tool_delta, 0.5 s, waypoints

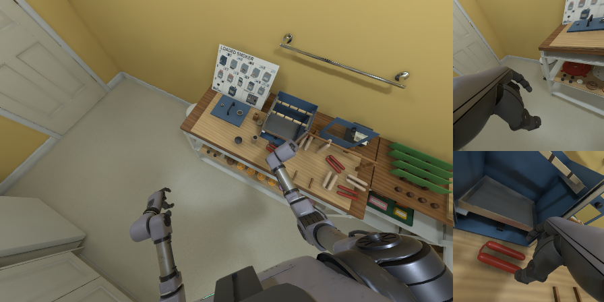R 337 842 337, -2 100 4, 75 -2 66, 44, tips 15 6 124, 24 87 126, 5 44 75, -11 40 66, -27 38 60. L -291 809 56, 25 96 11, 45 -1 -89, 36, tips 15 -11 124, 24 -81 126, 5 -43 74, -11 -40 66, -27 -38 59. Base. Camera 935, 0 93 36, 100 0 0

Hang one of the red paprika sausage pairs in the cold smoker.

R498500551500500500501t500500500i500500500m500501500r500500500l500500500 L500500500500500500499t500501500i500500500m500500499r500500499l500500500 B500500500
